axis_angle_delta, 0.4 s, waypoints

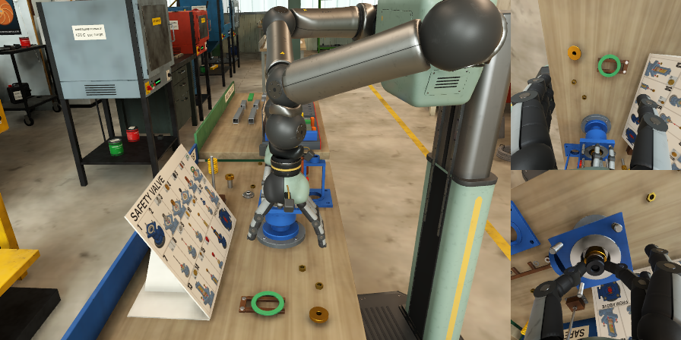R 455 74 931, 0 -1 -100, 41 91 -1, 24, tips 0 -23 145, 23 78 144, 0 19 146, -23 78 145. L 482 363 973, 0 0 -100, 99 -17 0, 126, tips 0 75 145, 23 -74 146, 0 -73 147, -23 -73 146. Base. Camera 586 1058 1434, -6 -91 -40, -100 8 -4

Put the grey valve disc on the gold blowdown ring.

right position: 0.0 0.0 0.0; gripper: 2.6; thumb: 0.0 -0.1 0.0; index: 0.0 0.0 0.0; middle: 0.0 0.1 0.0; ring: 0.0 0.0 0.0
left position: 1.1 0.1 -2.6; rotation: -0.01 0.01 1.00 12.4; gripper: 10.7; thumb: 0.0 -1.2 0.0; index: 0.0 1.3 0.0; middle: 0.0 1.4 0.0; ring: 0.0 1.3 0.0
base: 0.0 0.0 0.0
